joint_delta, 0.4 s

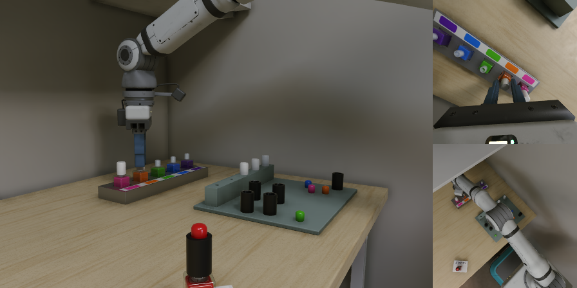R joints 2 67 50 0 63 140, 789 -26 71, 0 0 -100, -61 79 0, 26. Torso joints 520. Camera 239 583 225, 50 -85 -14, -86 -51 1

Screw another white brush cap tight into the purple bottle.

R516409634500458402500
